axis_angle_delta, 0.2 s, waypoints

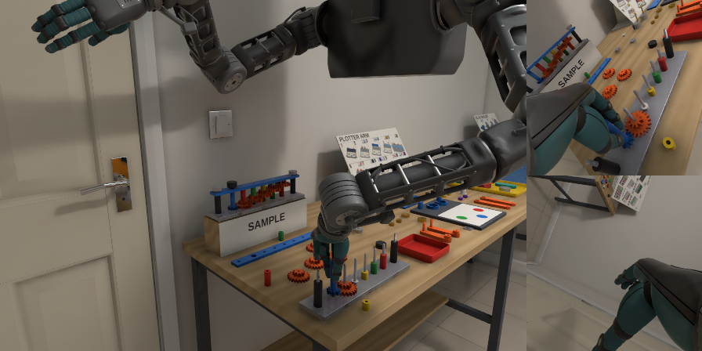R 744 -135 534, 53 -72 -44, 75 64 -15, 96, tips 15 -12 123, 21 106 124, 4 106 125, -13 107 122. L 363 131 68, -2 2 -100, 57 82 0, 6, tips 15 -36 124, 24 -56 126, 7 -57 125, -10 -42 57. Base. Camera 923 579 451, -62 -75 -23, -77 64 -2

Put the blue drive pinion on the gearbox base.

right position: 0.0 0.0 0.0
left position: 0.0 0.0 -0.8; rotation: 0.17 -0.89 -0.42 0.1; gripper: 0.0; thumb: 0.1 -0.7 -0.2; index: -0.1 0.4 -0.2; middle: 0.0 0.3 -0.1; ring: 0.0 0.0 0.1
base: 0.0 0.0 0.0
